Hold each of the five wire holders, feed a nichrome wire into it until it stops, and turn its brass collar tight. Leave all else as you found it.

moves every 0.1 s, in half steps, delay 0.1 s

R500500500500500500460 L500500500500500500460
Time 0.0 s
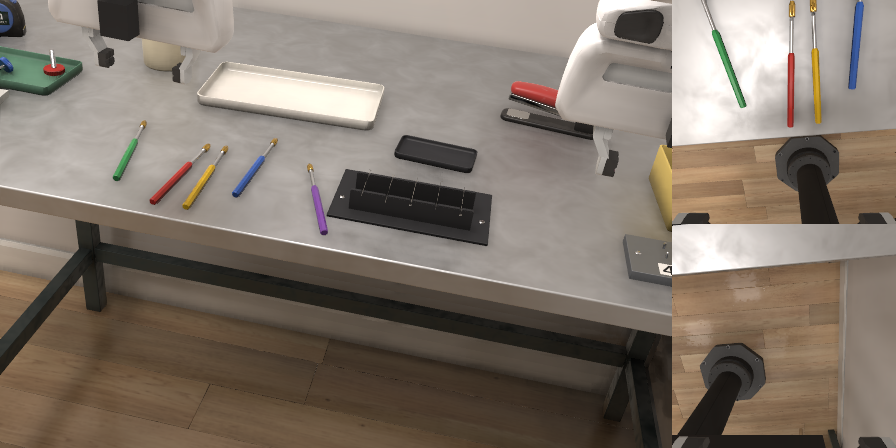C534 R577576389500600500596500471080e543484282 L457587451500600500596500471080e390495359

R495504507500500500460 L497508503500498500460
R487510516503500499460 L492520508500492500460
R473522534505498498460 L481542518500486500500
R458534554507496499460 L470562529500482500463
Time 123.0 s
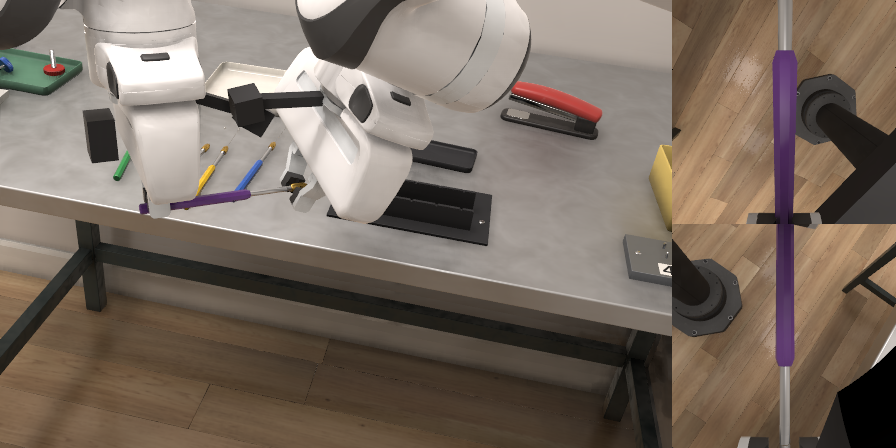C534 R500598409457590496463486592016e573505316 L470596397508598483537481409008e355510382

R498500504535500515500 L500500500464500487500
R499500502533500514500 L501500498465500485500
R499500502533500514500 L501500498467500486500
R497500503533500514500 L500500500467500486500
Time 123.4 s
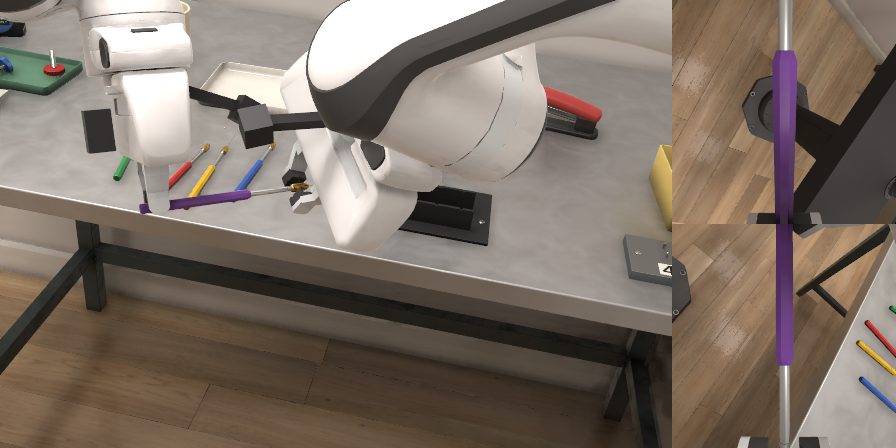C534 R500597410447583520466458584016e579506311 L470595397518589457533454418008e348522390

R498500504532500516500 L502500501466500488500
R499500502531500515500 L500500500468500489500
R500500500518500508500 L503500499482500492500e490540513
R497500501506500502500 L500500500494498498500
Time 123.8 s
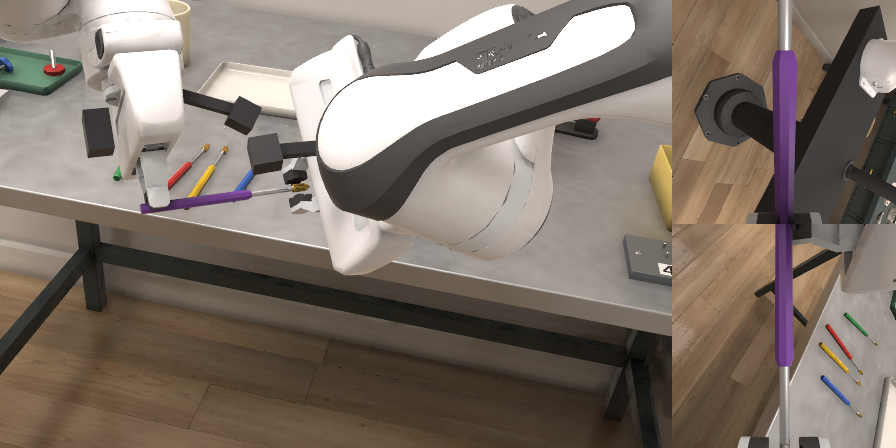C534 R500597410439570538471436572016e586511311 L471595397525574438527433431008e345534395

hold
R502502501500500500484 L500500500500500500500
hold
R500500500
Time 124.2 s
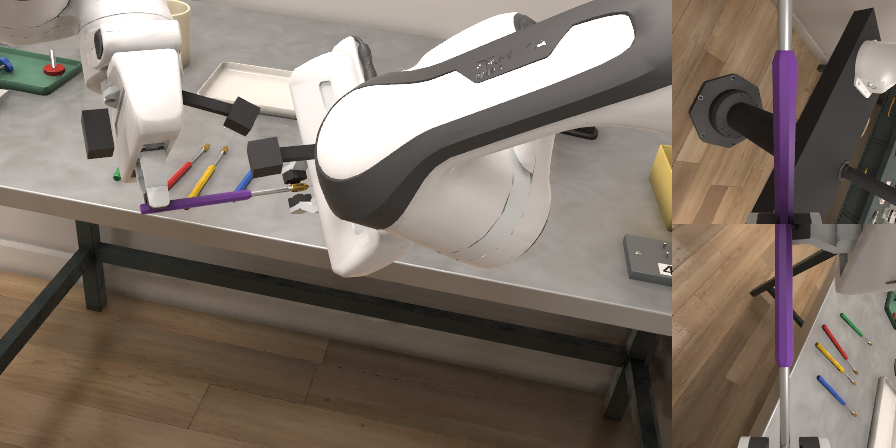C534 R500597411439569539471435571016e586512312 L471595397526573437528432432008e344536395

hold
hold
hold
R500500500498500499500 L500500500502500501500
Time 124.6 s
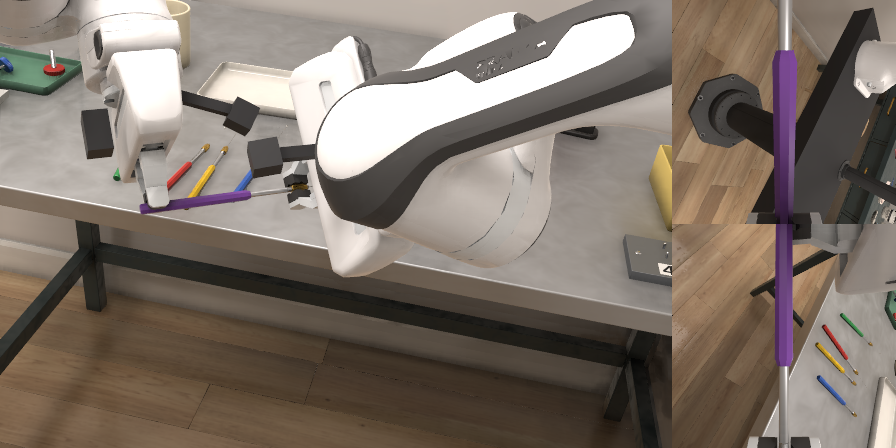C534 R500597411439569539471435571007e586512312 L471595397526573437528432432008e344536395

R500502500487500495500 L500500500515500506500
R501502498474500489500 L500500500529500512500
R502500496469500487500 L500500500535502515500
R501500498469500487500 L499500502535502515500
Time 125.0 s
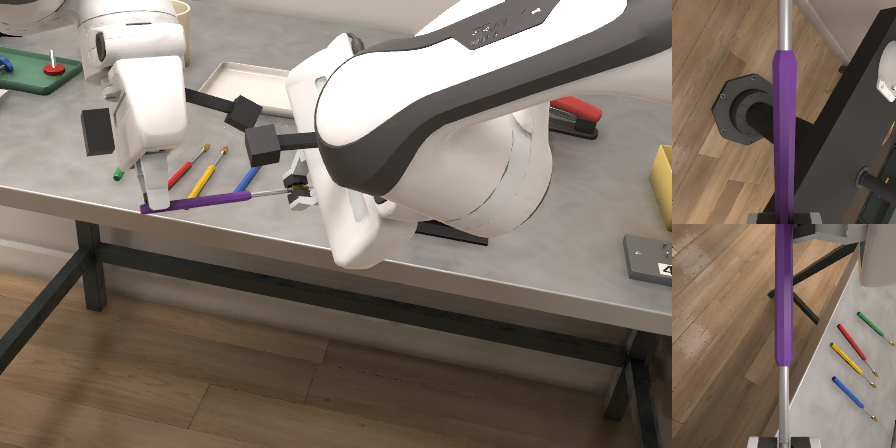C534 R500598410443577528468447579007e584510311 L471596397522583449532445423008e345530393

R501502498471502488500 L499500502535502515500
R502500496471502488500 L500500500535500515500
R502500496471500488500 L500500500535500515500
R499500497471500488500 L499500502535502515500e531452468
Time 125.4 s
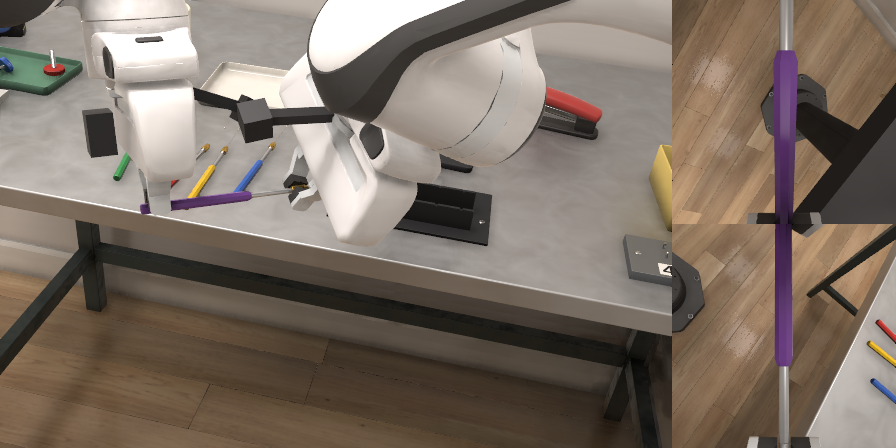C534 R500598410451587508464471589007e578506312 L471596397512596474537472411008e351517387

R501500498471500486500 L499500502535502515500
R501500498471500486500 L499500502533500514500
R502500496469500487500 L500500500533500514500
R502500496469500487500 L499500502534500517500
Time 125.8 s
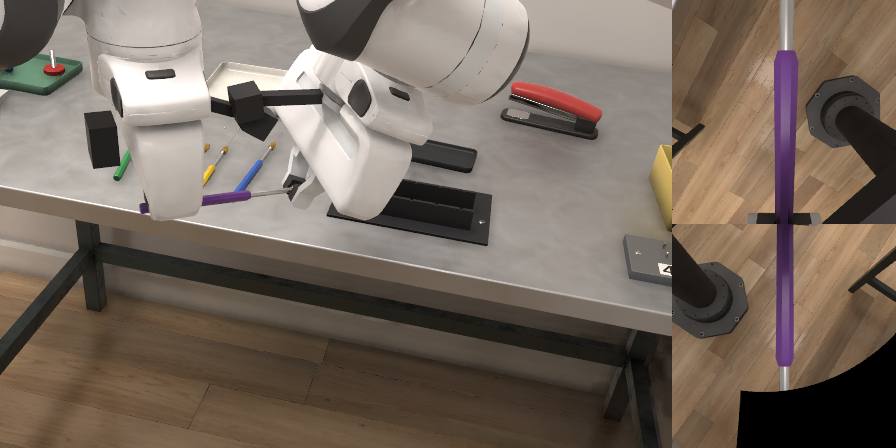C534 R500598409459590490463493593007e572506317 L470596397502600498538497407008e358505378

R502500496471500488500 L499500502535500515500
R502500496471500488500 L499500502535500515500
R501500498471500488500 L499500502533500514500
R499500497471500488500 L499500502533500514500e542476457
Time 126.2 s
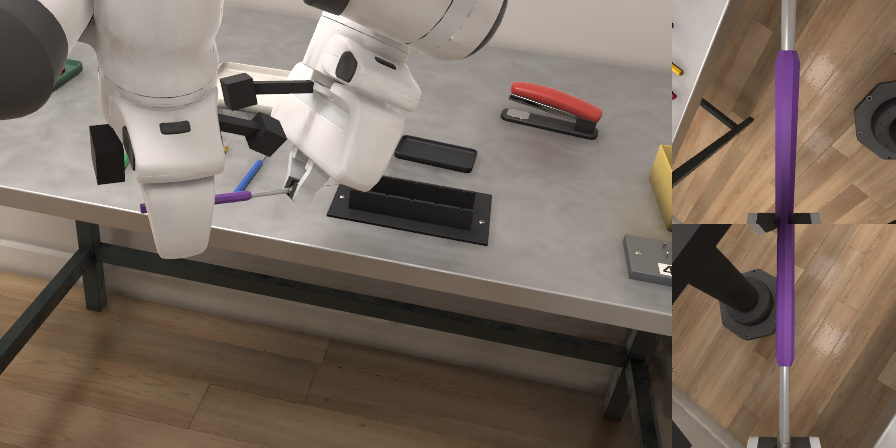C534 R501598409468588465464523590007e568510324 L471596398489595528536530412008e368496367

R499500497469500485500 L498500499536500513500e543480460
R502500496469500487500 L500500500536500513500
R502500496471500488500 L500498500536500513500
R501500498471500488500 L499498502534500512500
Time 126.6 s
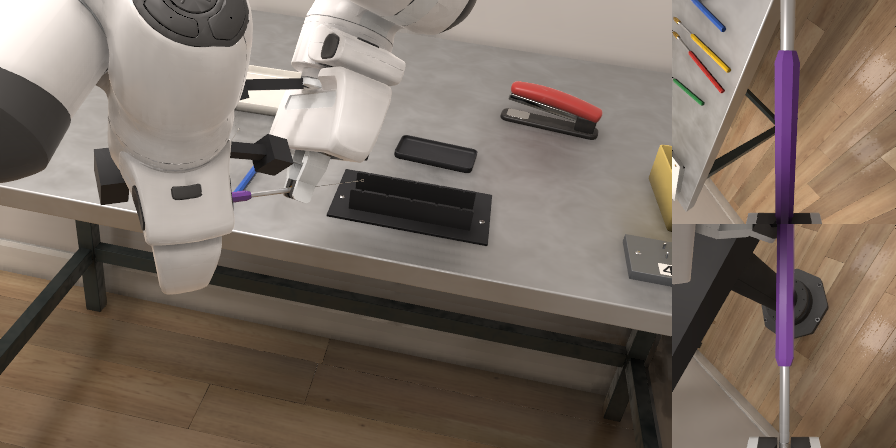C534 R501597408477580445468547582007e562517333 L470596398479582553531557424008e378492358

R499500497469498487500 L499498502534502512500
R501502498468498489500 L502498501536502513500
R501502498468500489500 L503498499536500513500
R499500497471500488510 L500498500532500511500
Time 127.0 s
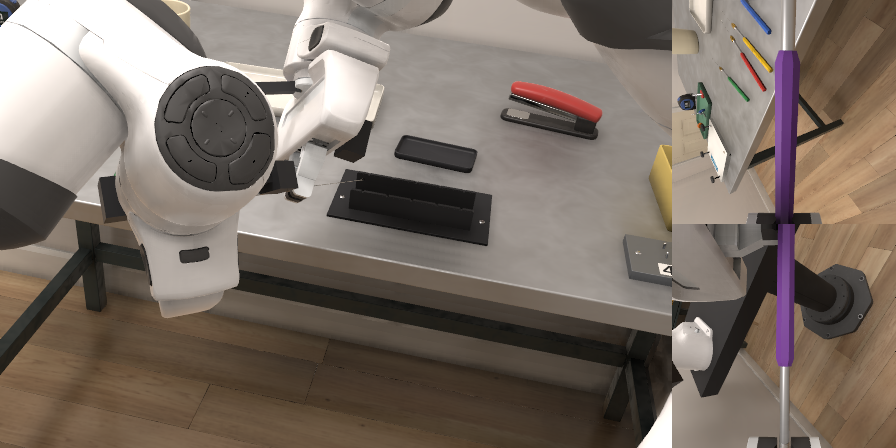C534 R501597408484567427473568568007e555528342 L470595398471562573524578442008e387492355

R499502497482498492509 L500498500520500509500
R499502497
hold
hold
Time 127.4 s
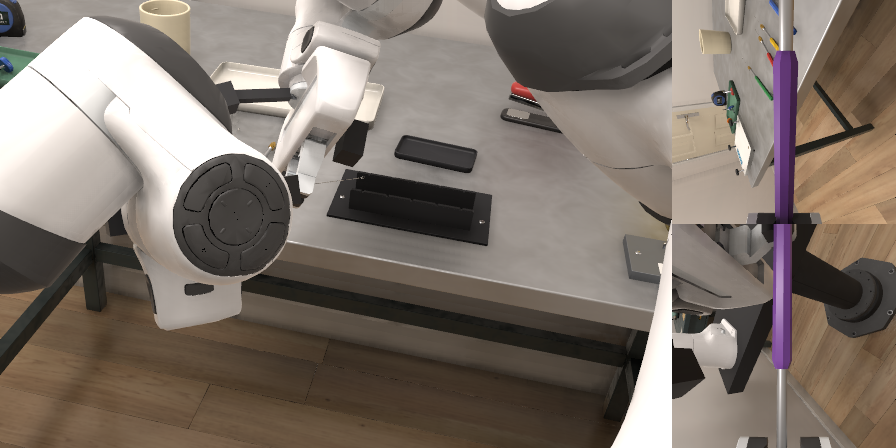C534 R501597407487559420476576560017e549536346 L470595398468551580519586453008e393495356

hold
hold
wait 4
R500496504 L498502499493500497500
R502490512 L498502499485500494500
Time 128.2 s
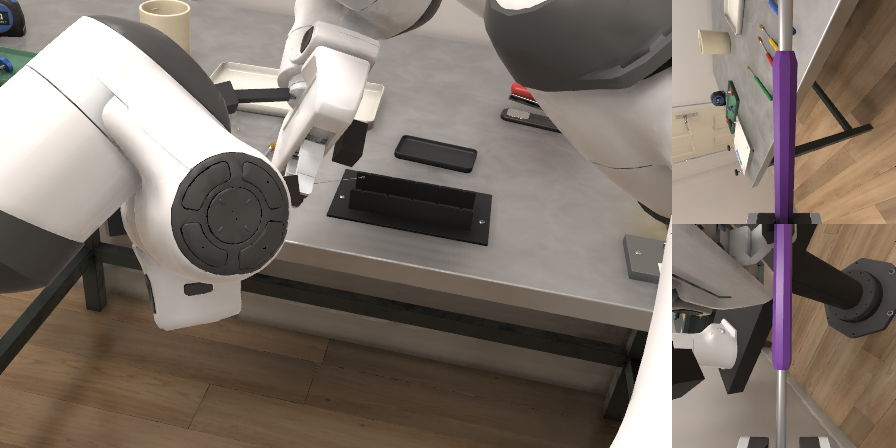C534 R501597407487559420476576560016e549536346 L470595398468551580520586452008e393495356

R504478517 L498500499476500490500e468486493
R509470519504500500500 L496500498469500487500
R519466512516498498500 L486502496465500485500
R531466498527494498500 L478502491465500485500e455478468
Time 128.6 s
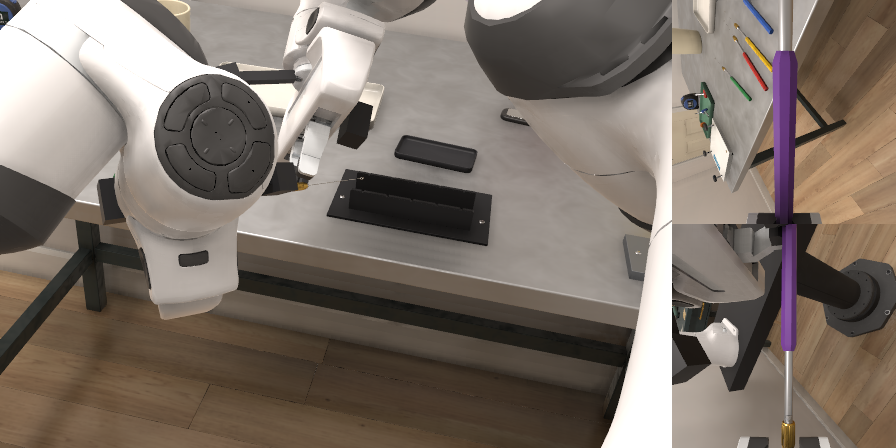C534 R502593410487559421476576561016e547537347 L470595398472564572524577441008e386492354

R543470486533494499500 L469502485465500485500e451480473
R548476479534494497500 L462504486464498487500e436492501
R554480475536494498500 L464502487466498488500
R551484476538494498500 L470500489467498486500
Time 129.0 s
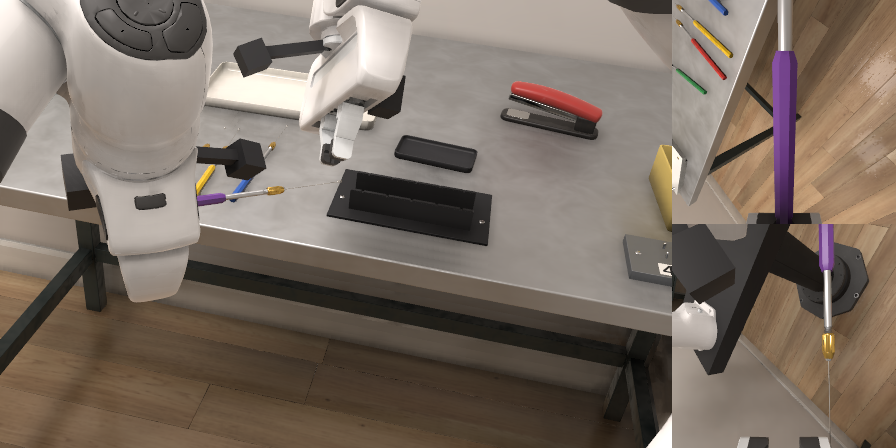C534 R511586408492577436473560575016e556518336 L464596395481585549532553421008e375488350

R554490475538494498500 L484500496469494487500
R554494475538492498500 L500504504474488489500
R556496476538492498500 L521510522482478490500
R552494474538494498500 L535512534493468491500
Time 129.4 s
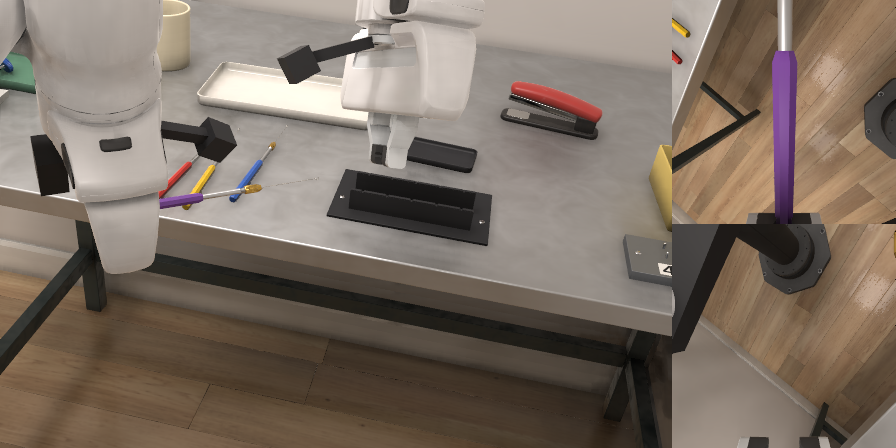C534 R521584403495590457470540586016e560499315 L460596394488595530539532413008e362492361

R551496476538494498500 L547512544497464492500
R550496475536494498500 L550512547498466490500e545524538
R541498480531496498500 L551516550498466490500e536534548
R530500486527496498500e382492446 L549516549498464490500e536538548
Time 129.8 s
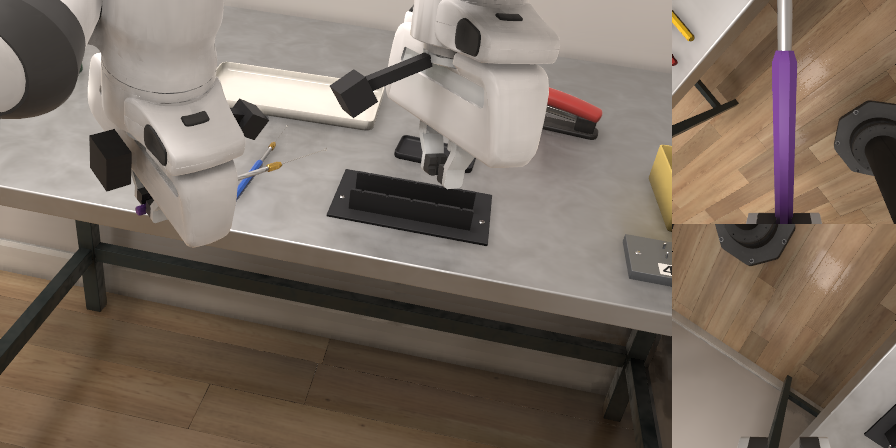C534 R534583397499599487464511593016e543486293 L470599403488597519563522426008e372496366

R522498494516498498500e430500470 L554516547497464492500
R507498499505500498500 L551516548497466492500
L553518549499466491500
R498498499500500500500 L551516548499464491500
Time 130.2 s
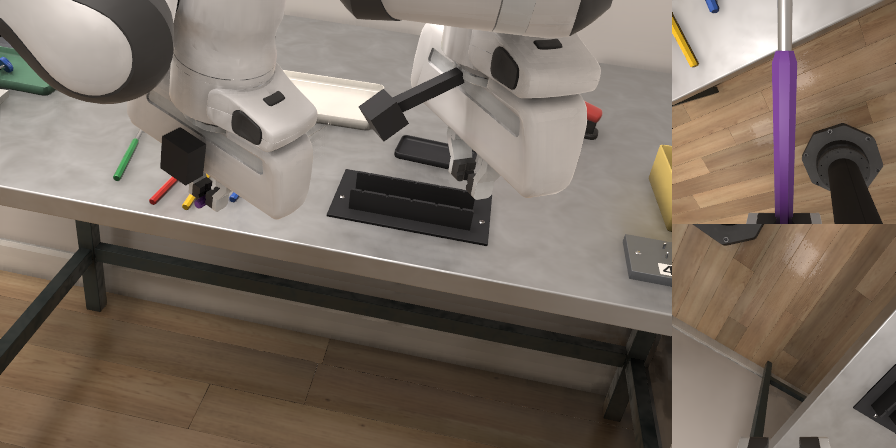C534 R539583395500600500462500593016e527485286 L480602413489598513581517443008e381505377

R500498500 L551516548497464492500
L551518550497464492500
L551520548499464491500e538552527
L552522546499464491500
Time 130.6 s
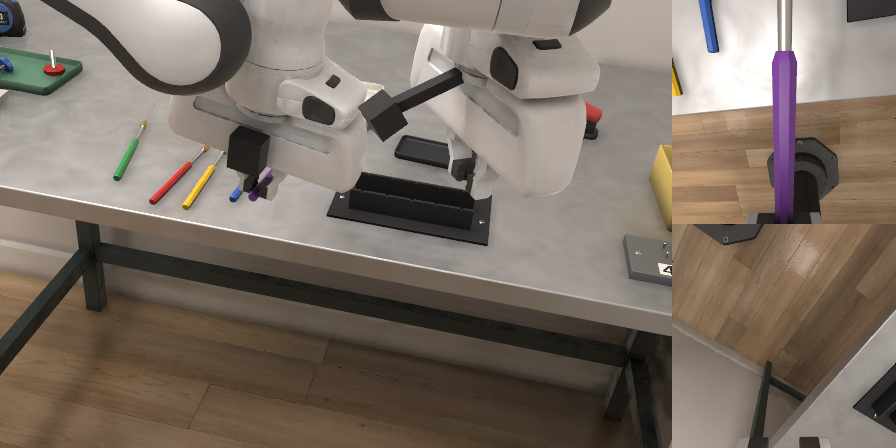C534 R538583395500600501462500593016e527485286 L492607425492599507595510471008e390515383

L551532550497466492500
L551542548497466492500
L546552541499466493500
L536554533499470493500
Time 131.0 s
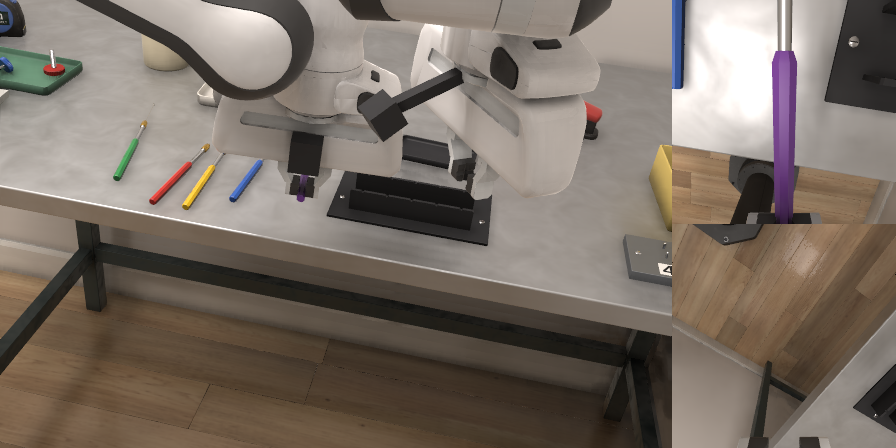C534 R538583395500600500462500593016e527485286 L504613436496600502600504498008e401528388

L522550520500480494500
L509544510502490496500
L504530502
L502520501500500500514
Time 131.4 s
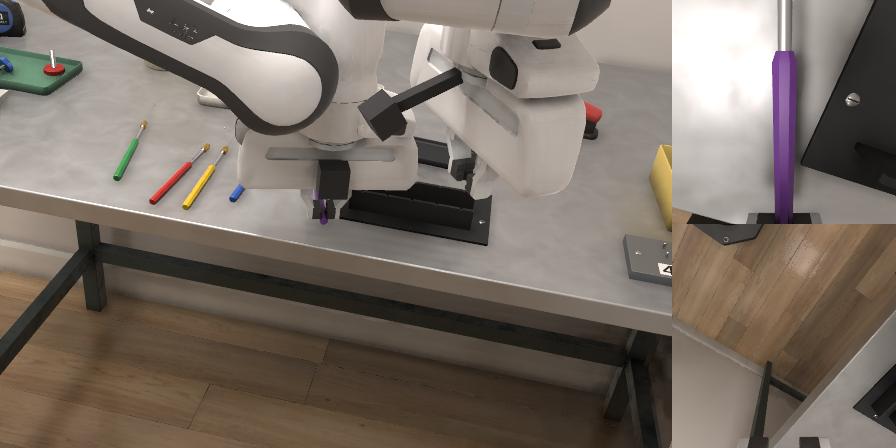C534 R538583395500600500462500593016e527485286 L509624441499600501599501515008e407538389

L500510500
hold
hold
hold
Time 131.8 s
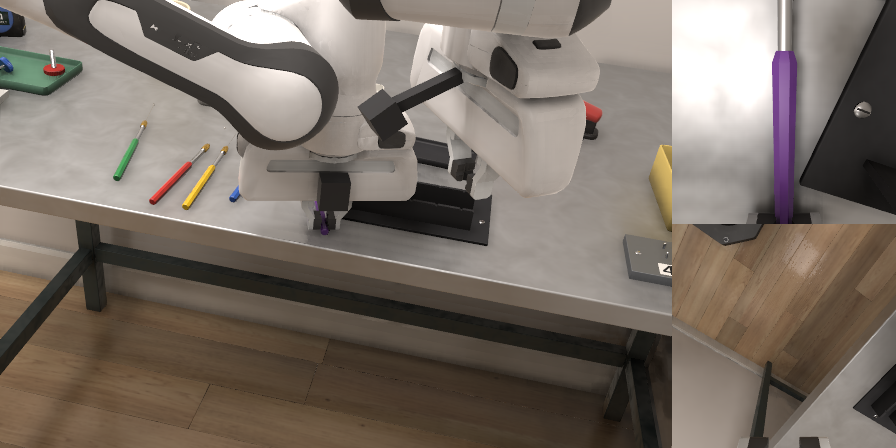C534 R538583395500600500462500593016e527485286 L509627441499600501599501515014e407540389

hold
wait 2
L500488500
L498472499
L498448499e486476498
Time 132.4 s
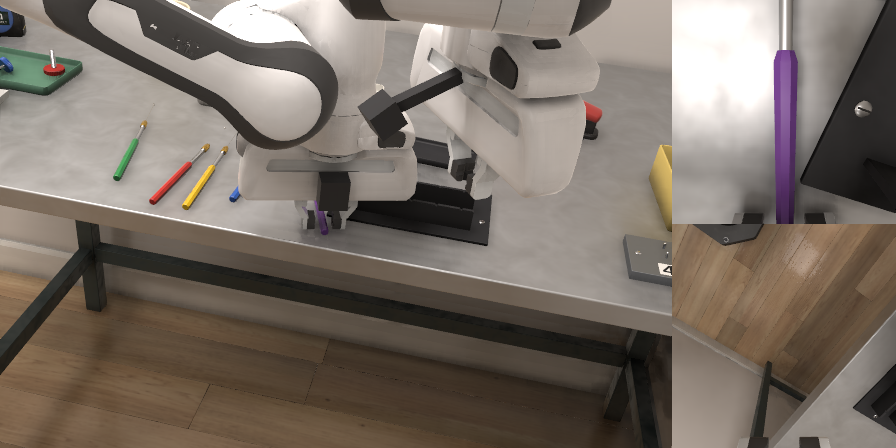C534 R538583395500600500462500593016e527485286 L509626441499600501599501515022e407539389

L493432497e479466498
L477420493e468448493
L461418484e455434489
L449420481e443428485
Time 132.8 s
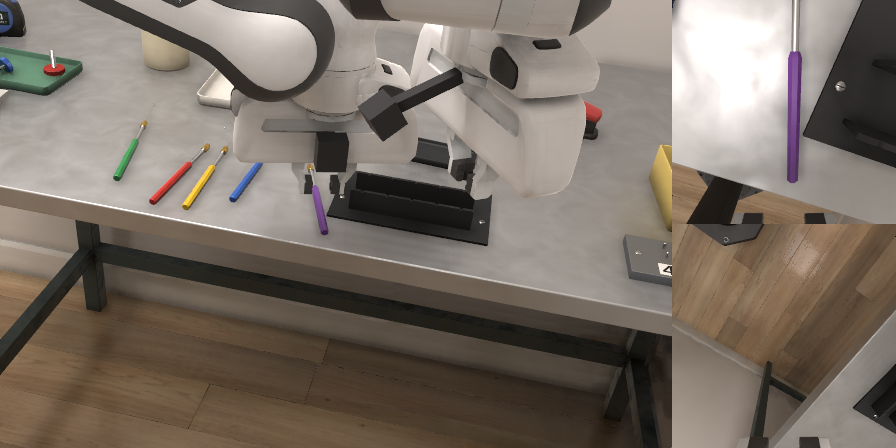C534 R538583395500600500462500593016e527485286 L507612440499600501599501515022e402531388

L444426478e443432480
L455444483
L472466488
L487486495
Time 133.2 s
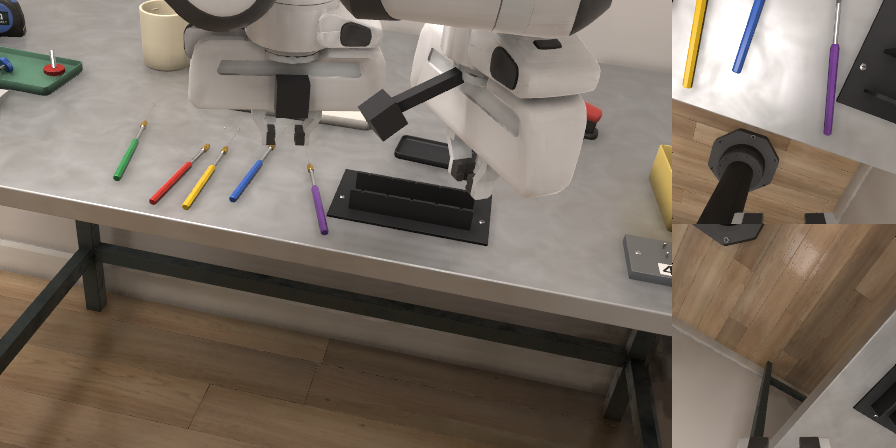C534 R538583395500600500462500593016e527485286 L496596436500600502599500514022e391516384

R500500500
hold
hold
hold
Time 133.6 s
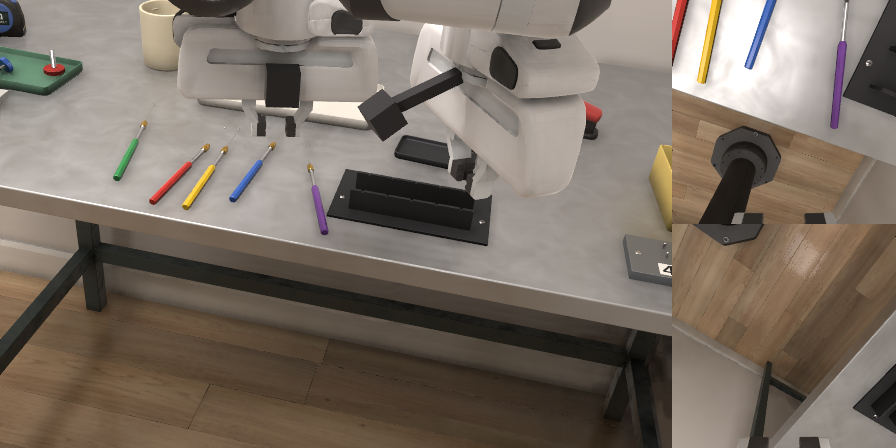C534 R538583395500600500462500593016e527485286 L494594435499600501599501515022e390515383

R500500500 L500500500
hold
hold
hold
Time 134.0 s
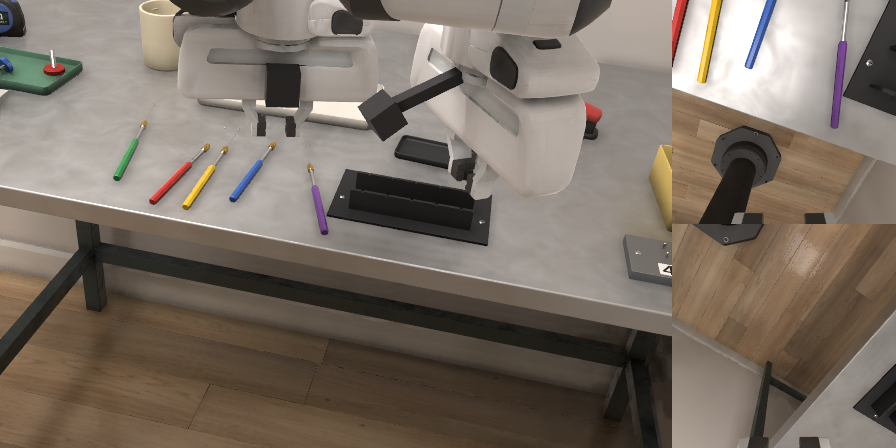C534 R538583395500600500462500593016e527485286 L494594435499600501599501515022e390515383

hold
hold
hold
hold
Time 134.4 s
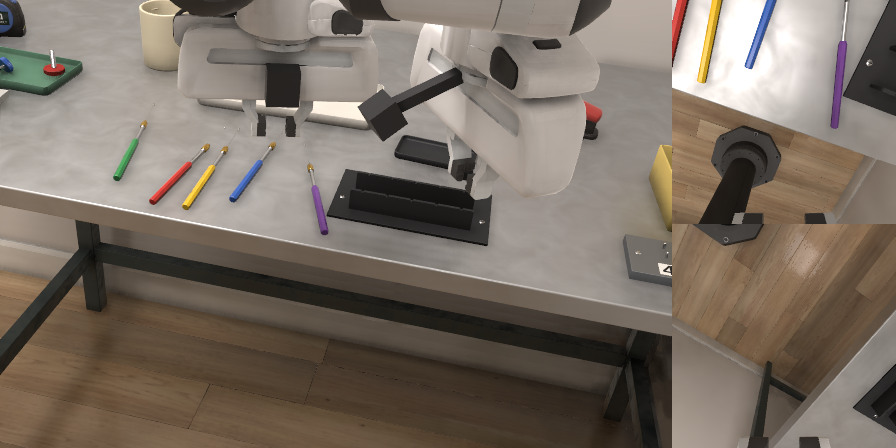C534 R538583395500600500462500593016e527485286 L494594435499600501599501515022e390515383

hold
hold
hold
hold
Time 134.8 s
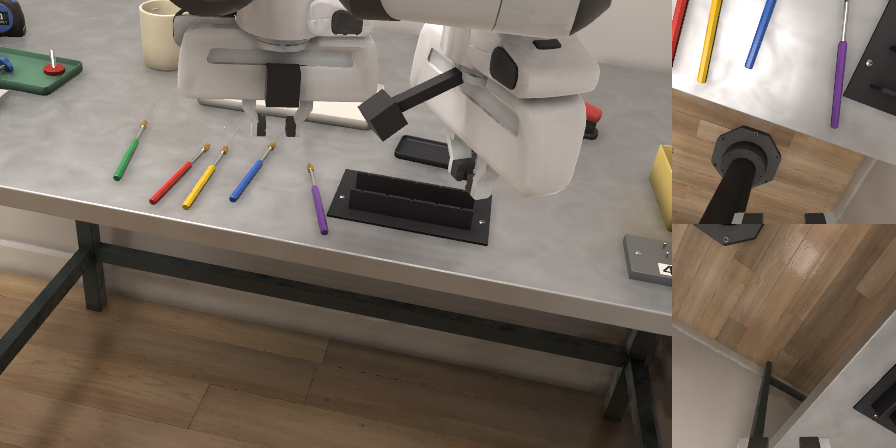C534 R538583395500600500462500593016e527485286 L494594435499600501599501515022e390515383

done
